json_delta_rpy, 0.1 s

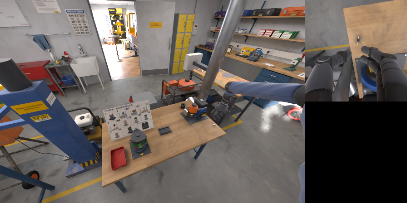R 853 -642 104, -1 0 -100, -18 98 1, 26, tips 0 -25 177, 15 23 178, -15 23 178. Base. Camera 144 -8 884, 77 2 -64, 2 -100 -1

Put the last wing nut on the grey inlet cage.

{"arm": {"position": {"x": -4.6, "y": 0.9, "z": -7.9}}}
